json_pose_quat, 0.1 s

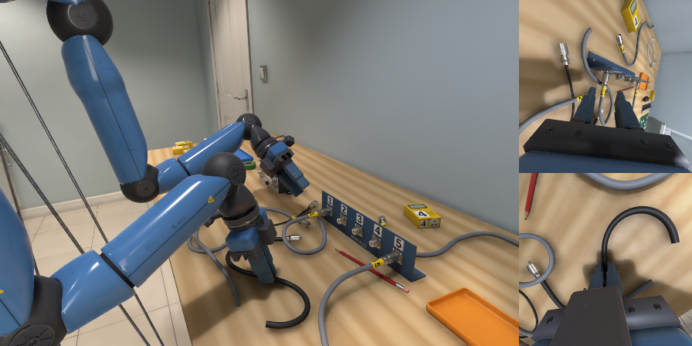R 408 17 870, 28 1 -96, -37 -92 -12, 9. L 522 260 944, 54 -52 -66, 23 -66 72, 36. Base. Camera 380 -487 1262, 5 94 -34, 100 -7 -5
{"right": {"position": [0.408, 0.017, 0.870], "rotation": [0.036, -0.970, 0.196, -0.139], "gripper": 0.009}, "left": {"position": [0.522, 0.260, 0.944], "rotation": [0.350, 0.883, 0.219, 0.222], "gripper": 0.036}, "base": [0.000, 0.000, 0.000]}

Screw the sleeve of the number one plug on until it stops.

{"right": {"position": [0.407, 0.017, 0.870], "rotation": [0.036, -0.971, 0.193, -0.139], "gripper": 0.027}, "left": {"position": [0.521, 0.259, 0.944]}, "base": [0.000, 0.000, 0.001]}
